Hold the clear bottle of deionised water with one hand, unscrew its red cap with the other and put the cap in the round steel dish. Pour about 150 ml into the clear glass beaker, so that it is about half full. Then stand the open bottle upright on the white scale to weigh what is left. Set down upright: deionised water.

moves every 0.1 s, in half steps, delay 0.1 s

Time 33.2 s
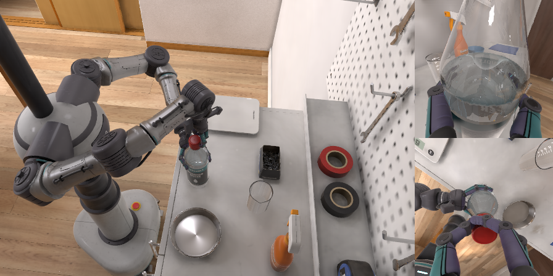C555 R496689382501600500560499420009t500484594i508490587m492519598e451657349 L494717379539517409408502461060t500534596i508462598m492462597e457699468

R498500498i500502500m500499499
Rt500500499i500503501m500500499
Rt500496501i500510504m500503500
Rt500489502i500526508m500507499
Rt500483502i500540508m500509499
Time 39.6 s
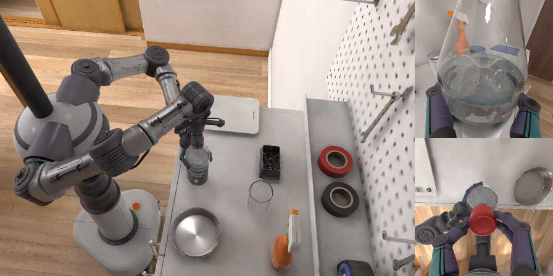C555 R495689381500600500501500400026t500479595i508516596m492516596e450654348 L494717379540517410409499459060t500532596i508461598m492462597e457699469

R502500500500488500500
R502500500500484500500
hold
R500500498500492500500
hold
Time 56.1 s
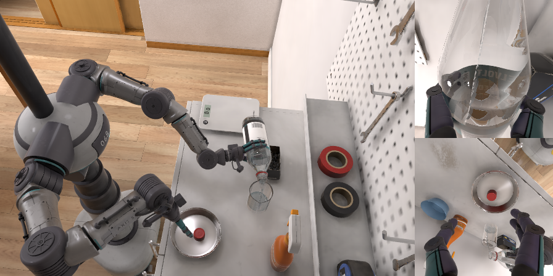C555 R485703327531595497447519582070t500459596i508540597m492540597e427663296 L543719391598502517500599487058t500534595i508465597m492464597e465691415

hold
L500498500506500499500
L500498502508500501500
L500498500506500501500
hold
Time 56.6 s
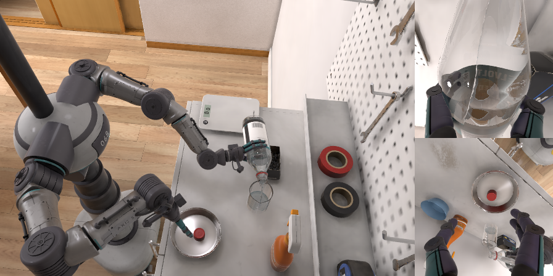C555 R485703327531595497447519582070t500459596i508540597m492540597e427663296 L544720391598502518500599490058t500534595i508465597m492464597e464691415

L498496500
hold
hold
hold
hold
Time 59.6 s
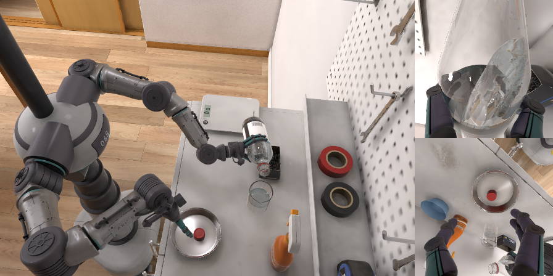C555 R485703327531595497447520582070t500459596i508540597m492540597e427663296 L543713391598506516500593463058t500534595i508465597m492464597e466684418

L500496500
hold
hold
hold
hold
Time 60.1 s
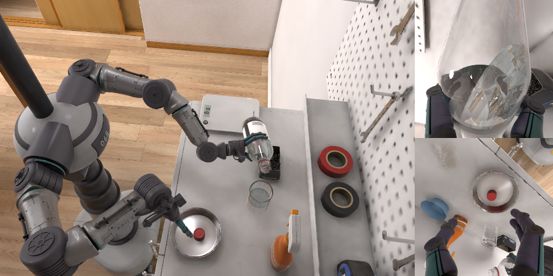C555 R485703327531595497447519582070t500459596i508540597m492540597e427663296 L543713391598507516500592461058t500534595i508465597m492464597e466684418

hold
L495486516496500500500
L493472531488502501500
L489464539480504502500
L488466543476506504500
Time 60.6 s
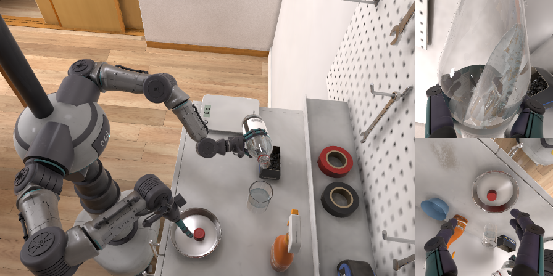C555 R485703327531595497447519582070t500459596i508540597m492540597e427663296 L543709395599508515499589455058t500534595i508465597m492464597e467677426

L486470547472506504500
L486474549468506505500e497472575
L486476549466506505500
L486480549466506503500
L488484547468506503500
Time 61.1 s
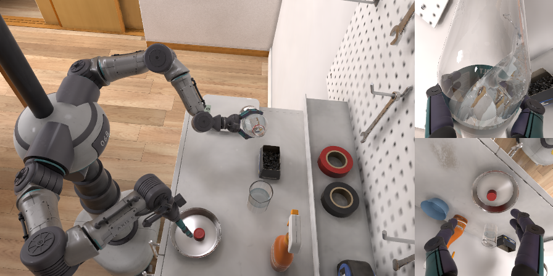C555 R485703327531595497447519582070t500459596i508540597m492540597e427663296 L539703408599515505493571430058t500534595i508465597m492464597e465669446

L488488545468506505500
L486490545466506505500
L486492547466506505500
L488492549468506503500
L486494549468506503500
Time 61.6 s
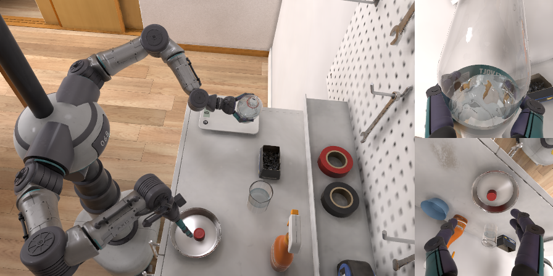C555 R485703327531595497447519582070t500459596i508540597m492540597e427663296 L536700421598519494486545412058t500534595i508465597m492464597e460669463

L486498549466506505500
L486498551466506505500
L487500553470506505500
L485502554472506502500
L485506554474504502500
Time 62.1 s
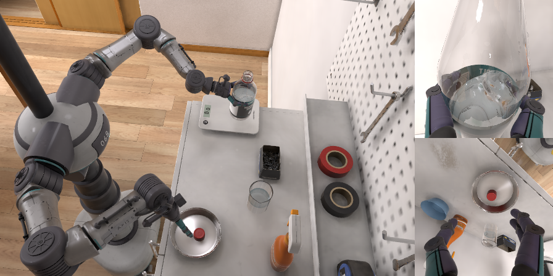C555 R485703327531595497447519582070t500459596i508540597m492540597e427663296 L532700435597519483480515403058t500534595i508464597m492464597e450675478

L487508553478504504500
L488514549486504503500i500533494m500538490
L488520541494502501500
L491524529498500500500
L495522516
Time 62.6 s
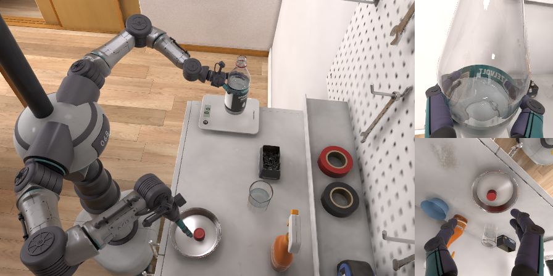C555 R485703327531595497447520582070t500459596i508540597m492540597e427663296 L529705448596518477477501403058t500533595i508464597m492464597e442681485

L499514506
hold
hold
hold
hold
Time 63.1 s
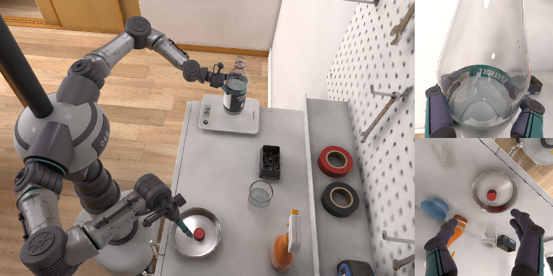C555 R485703327531595497447520582070t500459596i508540597m492540597e427663296 L529708449596518477477501403058t500533595i508464597m492464597e442682485

hold
L498512500496500500500
L498524500494500503500
L500524500
L500516498
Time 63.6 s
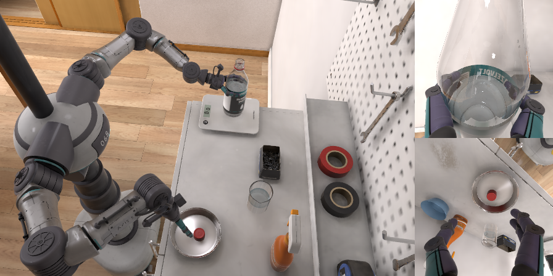C555 R485703327531595497447520582070t500459596i508540597m492540597e427663296 L529711449596518477477498403058t500533595i508464597m492464596e443684485

L498506500
L498500500
hold
hold
L500502500t500477497i500517500m500521499
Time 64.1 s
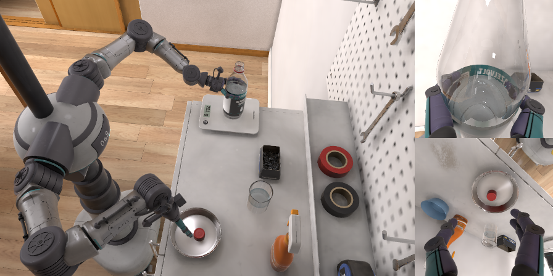C555 R485703327531595497447520582070t500459596i508540597m492540597e427663296 L529713449596518477477498403058t500533595i508464597m492464596e443685485

Lt500501500i500500501m500500501
hold
Li500501500m500501500
L500500500t500498500i500501500m500501500
Lt500498500i500501500m500501500
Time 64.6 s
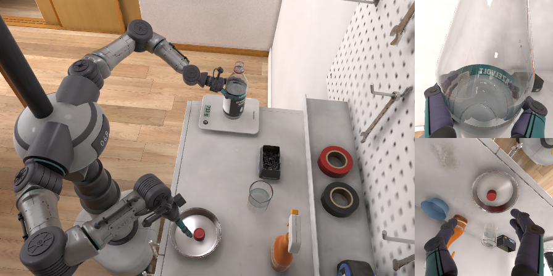C555 R485703327531595497447520582070t500459596i508540597m492540597e427663296 L529713449596518477477498403066t500538594i508461597m492461597e443685485

Lt500502501i500497501m500497501
Lt500508501i500492500m500493500
Lt500511501i500489499m500489499
Lt500511501i500491499m500493500
Lt500506500i500494499m500497500
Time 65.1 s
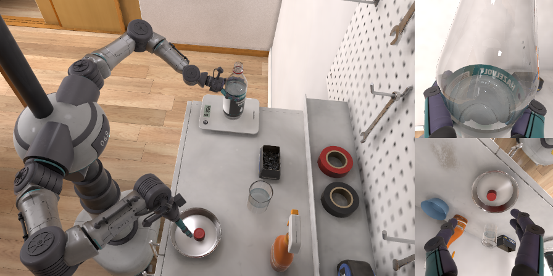C555 R485703327531595497447520582070t500459596i508540597m492540597e427663296 L529713449596518477477498403082t500546595i508452597m492453597e443685485

Lt500501501
L492498503i500502501m500502501
L478496506t500497501i500505502
L461494510i500506503
L445492513
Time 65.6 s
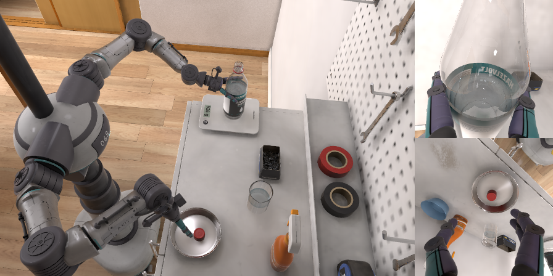C555 R485703327531595497447520582070t500459596i508540597m492540597e427663296 L525713450596518477477498403083t500551596i508448596m492451597e439685487

L437484516i500502501
L433474516
L437466514i500501500
L445464513
L457466510
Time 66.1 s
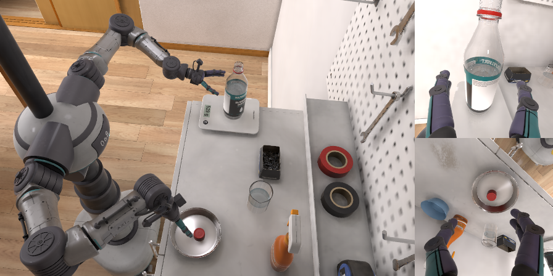C555 R485703327531595497447520582070t500459596i508540597m492540597e427663296 L509706454596518477477498403083t500550596i508451597m492451597e421686494

L464468507
L476476506
L488488503
hold
hold
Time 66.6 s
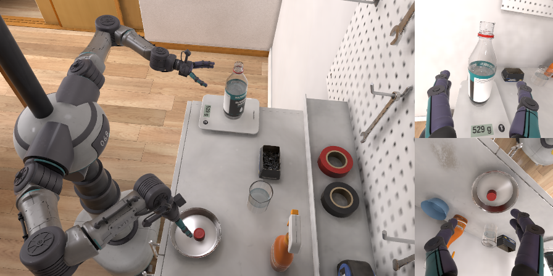C555 R485703327531595497447520582070t500459596i508540597m492540597e427663296 L502700455596518477477498403083t500550596i508451597m492451597e414688495

hold
hold
L502500500
hold
L502500500
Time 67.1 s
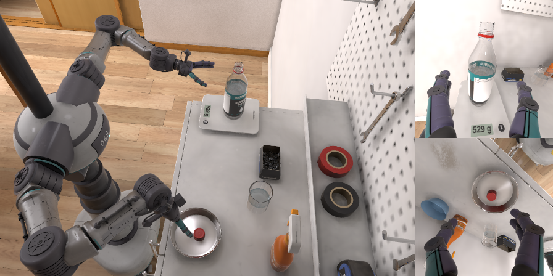C555 R485703327531595497447520582070t500459596i508540597m492540597e427663296 L502701455596518477477498403083t500550596i508451597m492451597e415688495

hold
hold
hold
hold
hold
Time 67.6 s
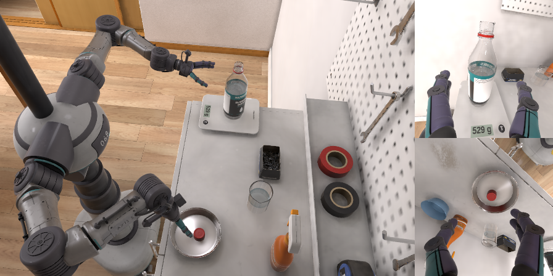C555 R485703327531595497447520582070t500459596i508540597m492540597e427663296 L502701455596518477477498403083t500550596i508451597m492451597e415688495

hold
hold
hold
hold
hold
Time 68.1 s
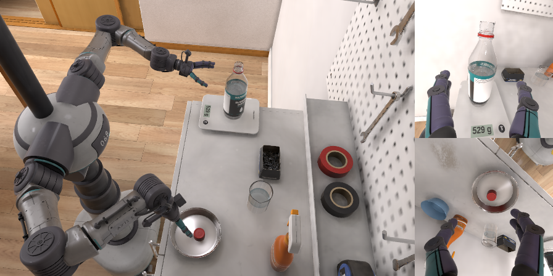C555 R485703327531595497447520582070t500459596i508540597m492540597e427663296 L502701455596518477477498403083t500550596i508451597m492451597e415688495

hold
hold
hold
hold
hold
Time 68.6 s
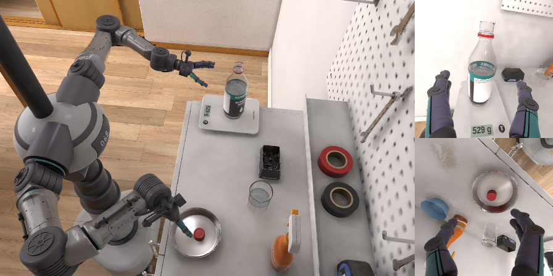C555 R485703327531595497447520582070t500459596i508540597m492540597e427663296 L502701455596518477477498403083t500550596i508451597m492451597e415688495

done
